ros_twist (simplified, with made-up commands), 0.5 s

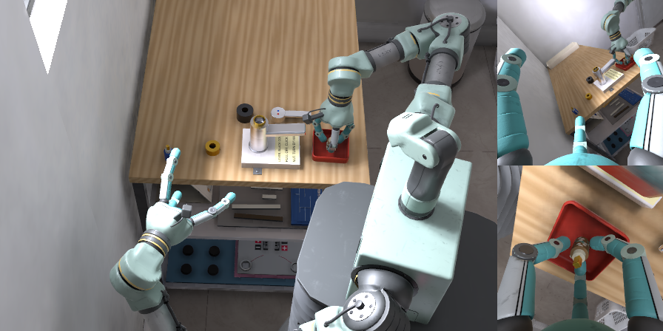R 242 -386 35, -1 14 -99, 23 -96 -14, 32, tips 0 -24 147, 20 12 146, -21 12 147. L 461 41 335, -11 -99 -7, -99 11 -2, 142, tips 0 82 147, 71 -41 147, -71 -41 147. Base. Camera 126 766 1535, 17 -55 -82, -95 -31 1

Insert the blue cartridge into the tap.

right_twist: {linear: {x: -0.001, y: -0.001, z: 0.051}, angular: {x: -0.01, y: 0.02, z: -0.17}}
right_gripper: {position: 0.036}
right_thumb: {thumb_x: 0.000, thumb_y: 0.000, thumb_z: 0.000}
right_index: {index_x: 0.000, index_y: 0.000, index_z: 0.000}
right_middle: {middle_x: -0.002, middle_y: 0.001, middle_z: 0.000}
left_twist: {linear: {x: 0.000, y: 0.000, z: 0.000}, angular: {x: 0.00, y: 0.00, z: 0.00}}
left_gripper: {position: 0.142}
left_thumb: {thumb_x: 0.000, thumb_y: 0.000, thumb_z: 0.000}
left_index: {index_x: 0.000, index_y: 0.000, index_z: 0.000}
left_middle: {middle_x: 0.000, middle_y: 0.000, middle_z: 0.000}
cmd_vel: {linear: {x: 0.000, y: 0.000}, angular: {z: 0.000}}
